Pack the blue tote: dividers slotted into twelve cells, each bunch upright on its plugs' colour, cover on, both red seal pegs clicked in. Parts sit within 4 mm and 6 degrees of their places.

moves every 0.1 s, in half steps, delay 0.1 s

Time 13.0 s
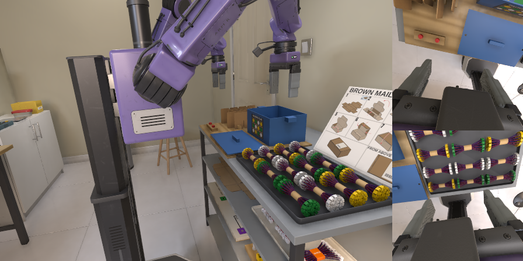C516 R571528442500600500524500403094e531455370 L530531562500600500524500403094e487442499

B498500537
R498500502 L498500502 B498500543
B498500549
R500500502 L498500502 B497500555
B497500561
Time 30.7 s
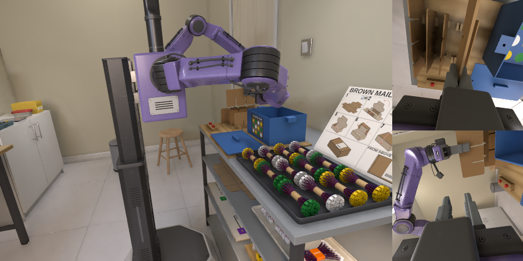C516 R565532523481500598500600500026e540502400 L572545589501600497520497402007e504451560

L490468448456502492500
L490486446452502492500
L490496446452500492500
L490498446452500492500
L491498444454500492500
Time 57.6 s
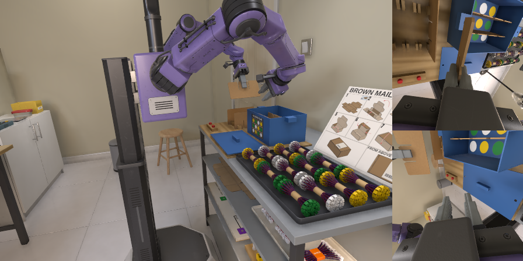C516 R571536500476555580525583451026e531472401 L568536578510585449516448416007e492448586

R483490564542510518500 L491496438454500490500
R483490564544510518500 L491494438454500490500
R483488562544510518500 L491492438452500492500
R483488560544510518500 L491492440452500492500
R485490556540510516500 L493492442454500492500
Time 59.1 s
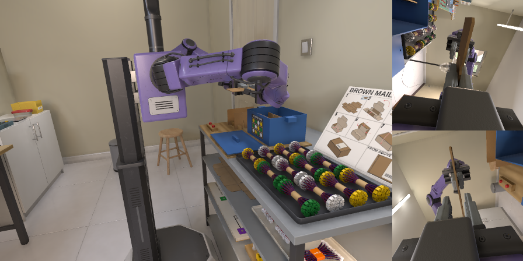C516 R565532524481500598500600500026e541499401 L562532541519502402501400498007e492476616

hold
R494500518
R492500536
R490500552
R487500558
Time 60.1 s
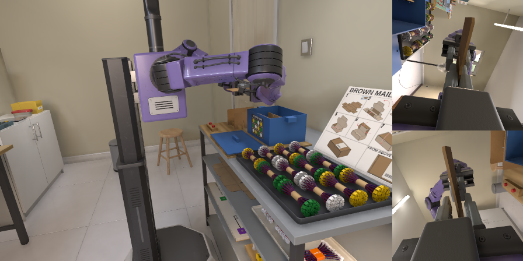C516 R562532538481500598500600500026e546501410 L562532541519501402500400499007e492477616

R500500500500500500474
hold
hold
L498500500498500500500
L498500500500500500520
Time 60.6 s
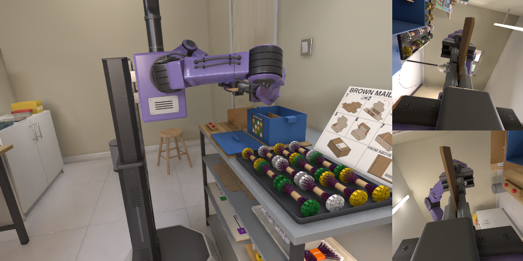C516 R562532538481500598500600500006e546501411 L562532541519500402500400500007e492477617

L498500498500500500500
hold
hold
R502500496 L500500506
R508502480494500500500 L494500536
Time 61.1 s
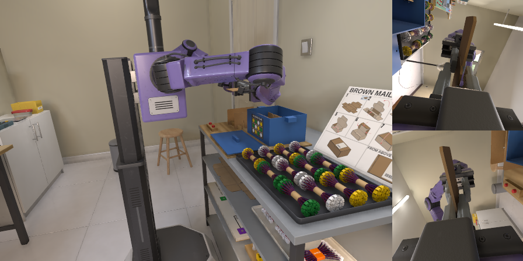C516 R562532538481500598500600500006e546501411 L562532541519500402500400500027e492477617

R516504464486498496500 L487502568502500500500
R524508464474496492500 L489506586512500502500
R528510476464494488500 L493512584526500504500e474472500
R534512486458494486500 L503518564538500508500
R536514488454496486500 L512522544544500508500
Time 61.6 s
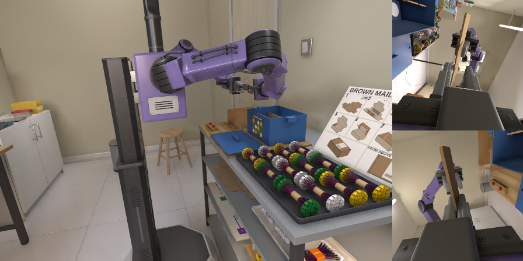C516 R566533533479516596505599485006e545493410 L560533555519509402501400491027e486476619

R538514486452496486500 L518524528548500510500
R538512486452496486500 L518524522548500510500
R538510486454496484500 L518524522548500510500
R538510486454494484500 L518522524548500508500
R538510486454494484500 L518522526548500508500
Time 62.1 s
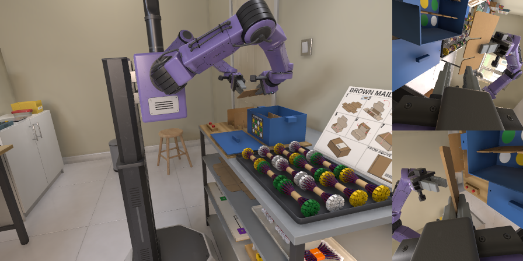C516 R574536530479546586515589456006e542474421 L563538561517540410508408461027e488464611

R540510484452494484500 L518522526548500508500
R538510484452496484500 L516522526548500510500e525454424
R538510484454496486500 L516520526548500508500
R538510482454496486500 L516518526548500508500
R538508482454494486500 L516518526548500508500
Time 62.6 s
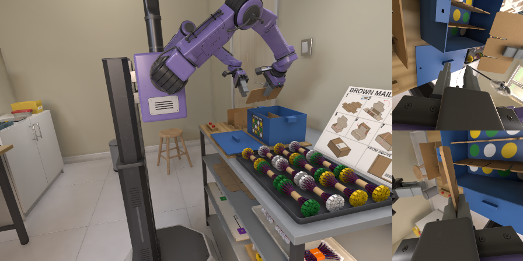C516 R583538527483577562527564428006e538461438 L567543567513572432514431429027e493454597

R540506482454494484500 L516518528550500510500
R540506482454494484500 L516518530550500510500
R540506482454496484500 L516518530548500508500
R538506482454496484500 L516516530548500508500
R538506482454496486500 L518516530548500508500
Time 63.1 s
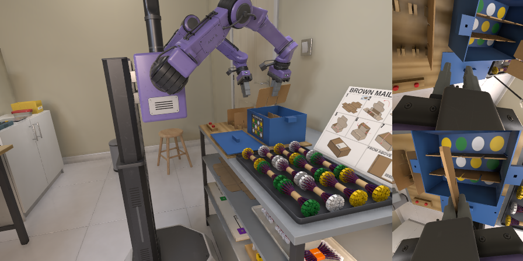C516 R591540522491595531536532412006e534459455 L571547573507592462517461410027e498450579

R538508482454494486500 L516518530548500510500
R534522482460494488500 L516536528546500508500
R526536488470496490500 L514556526542500508500
R516534492482498494500 L510580520532500506500
L506590510
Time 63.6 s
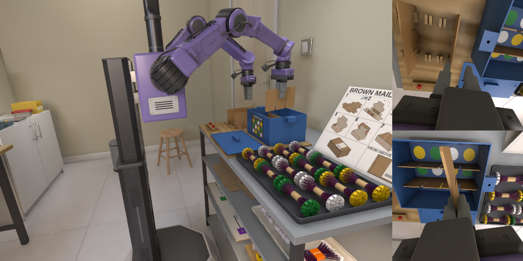C516 R598544519499600502541503409006e534466469 L574555579501600494519494402027e505453563

L502568504508500500500
hold
hold
hold
hold
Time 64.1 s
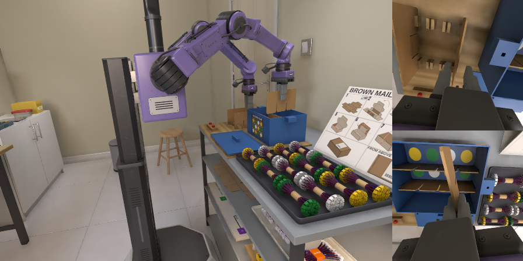C516 R599546519500600500541500409006e534468471 L574565580500600500519500402027e511459559

L500500500
R500510500500502500500
R500530500500506500500
R498542500500514500500
R500540500500524500500
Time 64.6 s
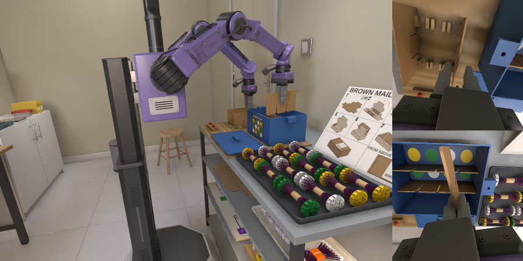C516 R599549519500600500539500408006e534468471 L574565580500600500519500402027e511459560

R500536500500530500500e508512500
R500538500500530500500e510514498 Le502502492
R500550500500524498500e512520500 L500506500
R500568500 L500518498
R498578500 L500532500
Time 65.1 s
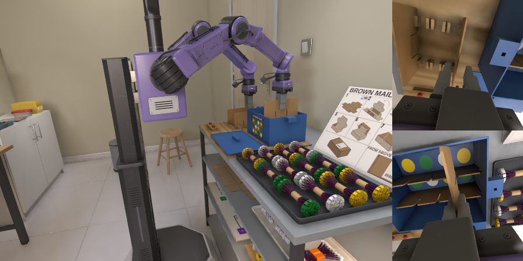C516 R599558519500600500520500402006e536472472 L574566580500600500519500402027e511459559

R500572500e518536500 L500544500
R500566500500500500500e520538496 L500550500
R500568500 L500552500
R500568500 L500546500
R500560500 L500540500
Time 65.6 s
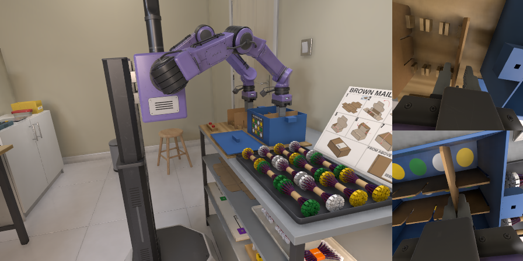C516 R599574519500600500519500402006e540480472 L575575580500600500519500402027e515464559

R500544500 L500532500
R500524500 L500526500
R498510500 L500518500
hold
hold
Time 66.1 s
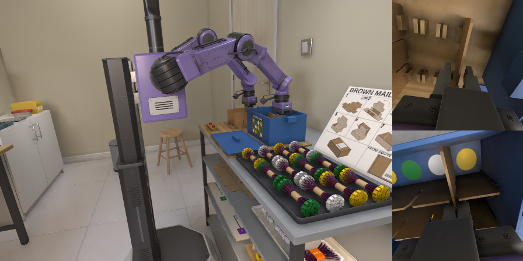C516 R599581519500600500519500402006e541485473 L575581580500600500519500402027e517468560

hold
R500502500500500500516 L498500500500500500474
hold
hold
hold
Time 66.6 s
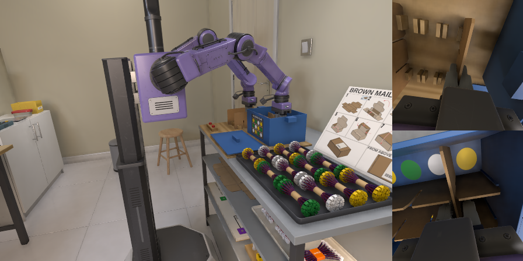C516 R599581519500600500519500402022e541485473 L575582580500600500519500402007e517469560

R500480500 L500484500
R500446500 L500458500
R500410500 L500426500
R498384498 L498398498
R496382488500490500522 L498382498
R492398472500478500500 L498374498
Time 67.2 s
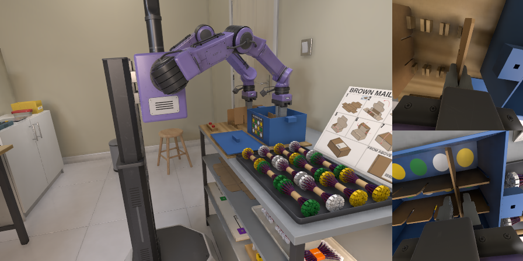C516 R599569519500600500519500402022e539478472 L575571580501600500519500402007e513462559

R490432460500464500500 L502372494
R488464450500458502500 L508374486500502502500e458456484
R488486446500454502500 L518390462500506502500e468468488
R489494444500454500500 L533416434500510502500e484484492
R489498444500452500500 L543448408500512500500e502502500
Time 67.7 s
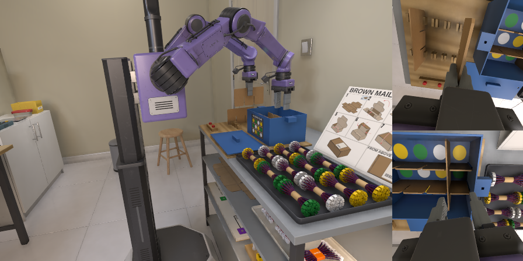C516 R597555511500600500542500409044e536466463 L576545578500600500518500402007e504452557

R486498446500452500500 L551478392500514500500e518518492
R486498446498452500500 L555498384498516500500e530530492
R487498444498454500500 L557510381498516500500e540540490
R489498444498454500500 L557512381498516500500e544550490
R489498444500454502500 L555512380500516498500e546558490
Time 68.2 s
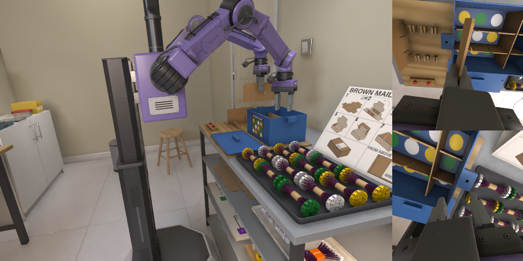C516 R594554499501600500571500430044e536460452 L586539556499600500507500400007e507455555

R486498446500452502500 L549520392500516498500e546564494
R486498446500452500500 L539536414500512498500e542562494
R486498446500452500500 L526540446498508500500e532552496
R486498446498454500500 L512528474e518530498
R488496446498454500500 L504512492
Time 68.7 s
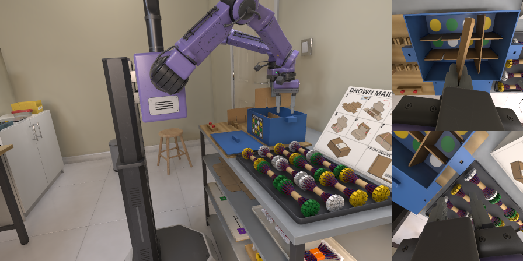C516 R592554487500600501591500459044e535458439 L596544535499600500497500400007e517468553

R487496444498454500500e495504436
R487498444500454500500e493506434
R487500444500454500500e491508434
R488514446500454500500
R488538448500454500500 L500500500
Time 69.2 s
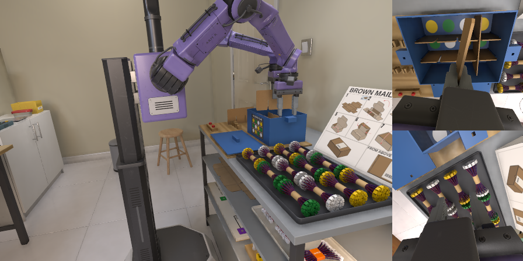C516 R589553475500600500600500493044e533458426 L596546533500600500496500400007e518470554

R488570456500460500500
R492602468500472500500
R496616482498484500500
R498616492
R500590498
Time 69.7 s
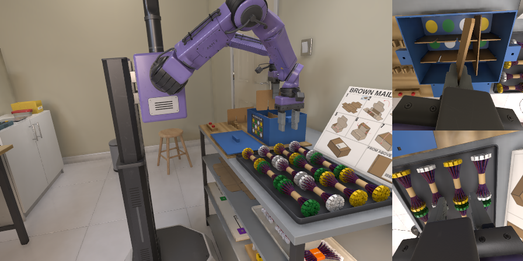C516 R587569466500600500598500519044e537465419 L596546533500600500496500400007e518470553

R498552500
hold
hold
hold
hold
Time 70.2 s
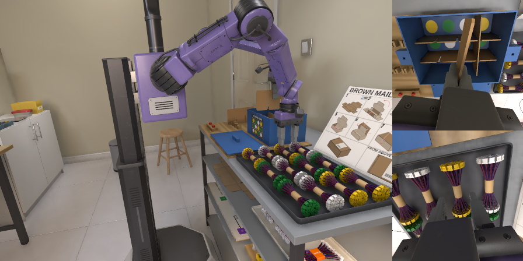C516 R587581466500600500598500520044e541470422 L596546533500600500496500400007e518470553

L502520502500494498500
L504536502500488498500
R500500500 L504542500502480500500e510520500
L502536500502474500500e510518506
L500538500500470500500
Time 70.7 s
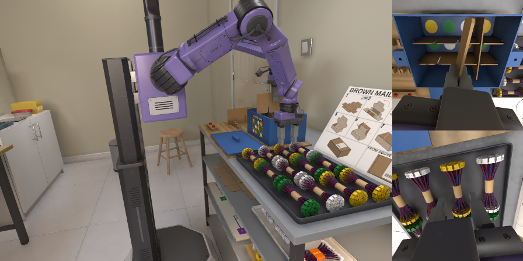C516 R587580466500600500598500520044e541470422 L597550534500600500502500400007e519472553

L500546500500472500500
L500562500500482500500
L500574500
L500574500e516536510
Re502506492 L500566502e514534512
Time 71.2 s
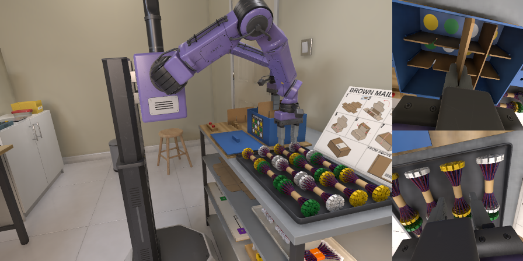C516 R587580466500600500598500520044e541470422 L597562533500600500519500402007e521477553

L500564502
L498568500
L498564500
L500554498
L502534500
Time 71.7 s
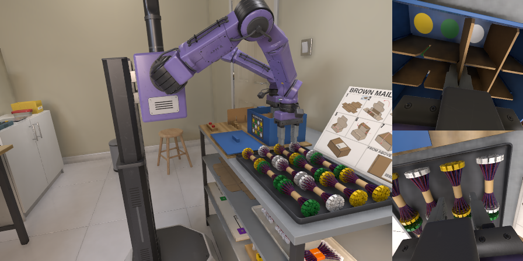C516 R587580466500600500598500520044e541471421 L597576534500600501519501402007e524485554

L500518500500500498516
hold
hold
hold
L500494500
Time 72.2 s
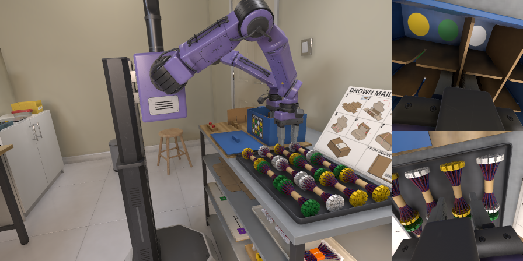C516 R587580466500600500598500520044e541471421 L597581534501600500519500402023e525488554

L500464500
L500428502
L498392504
L494378510500500502504
L484388538
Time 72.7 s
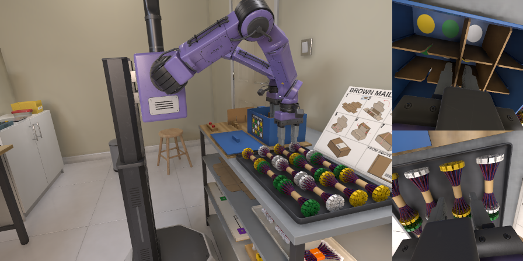C516 R587581466500600500598500520044e541471421 L597568534501600500519500402023e523481554

L473412574
L461444604
L455470622e459440578
L451486630
L451492632
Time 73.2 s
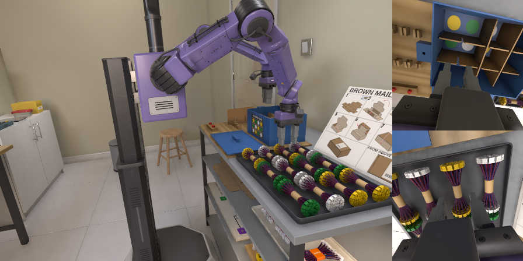C516 R587581466500600500598500520044e541471421 L590553552500600500519500402027e516466564

L451494630
L451494630
L449492630500500500500
L449492630
L449494630
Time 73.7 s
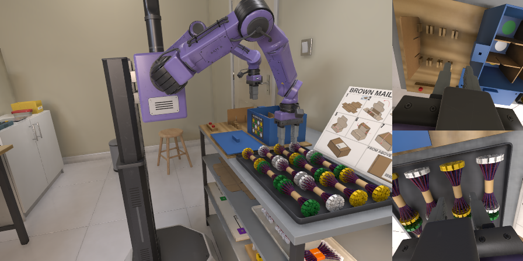C516 R587581466500600500598500520044e541471421 L581552577500600500519500402027e506458581

L451498628e457498570
L455516622
L459540610
L471568578
L484582544
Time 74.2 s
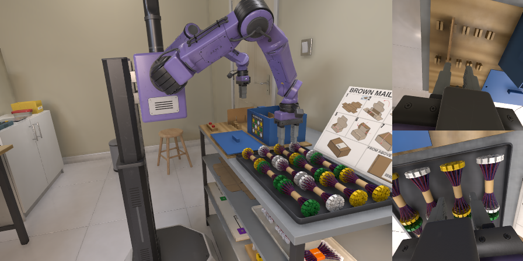C516 R587580466500600500598500520044e541471421 L570555606500600500519500402027e498458595

L494564516
L498534504
hold
hold
hold
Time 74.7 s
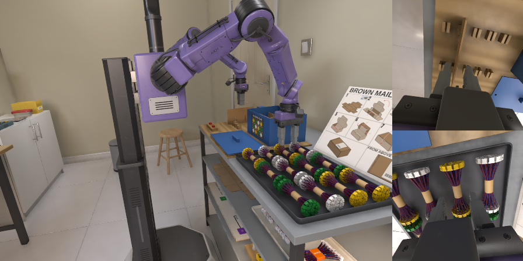C516 R587581466500600500598500520044e541471421 L569565610500600500519500402027e500463598

hold
L502524500
L502548500
L500570500
L500574502
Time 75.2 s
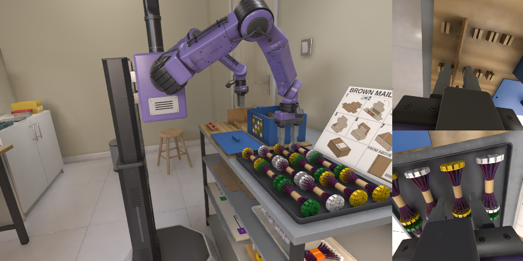C516 R587580466500600500598500520044e541471421 L569570610500600500519500402027e502465599

L500566500
L500550500
L500528500
L500512500
hold
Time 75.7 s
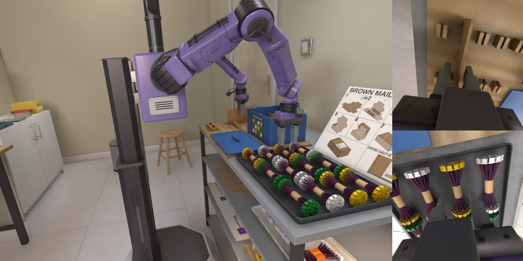C516 R587581466500600500598500520044e541471421 L569581610500600500519500402027e506471599

L500500500500500500474
hold
hold
hold
L498494500
L498470500
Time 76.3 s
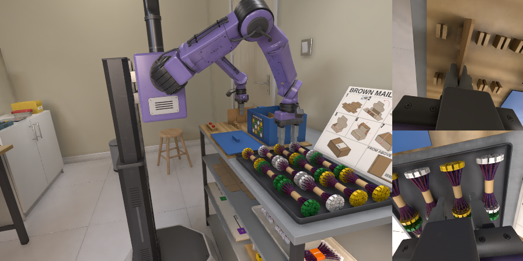C516 R587581466500600500598500520044e541471421 L569582610500600500519500402007e507472599

L498440500
L500408500e464454502
L500386498
L500372498
L500368498
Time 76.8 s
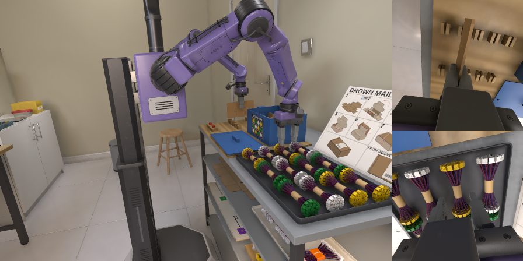C516 R587581466500600500598500520044e541471421 L569568610501600500519500402007e501465599

L504368488500502502500
L512376470
L525404438500506500500
L537436408500510500500
L545470386500512500500e530496452
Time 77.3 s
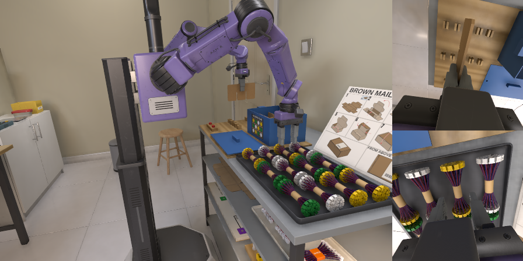C516 R587580466500600500598500520044e541471421 L571542605500600500518500402007e494454594

L551492378500514502500
L551506374498512500500
L551508376498514500500
L549508374498514498500
L549508374500514500500
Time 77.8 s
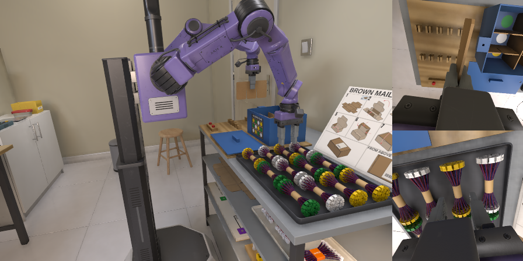C516 R587581466500600500598500520044e541471421 L580538583500600500509500400007e502455582

L549510374500512500500
L549512378500512500500
L541528396498510498500
L531540422498508498500
L516536456
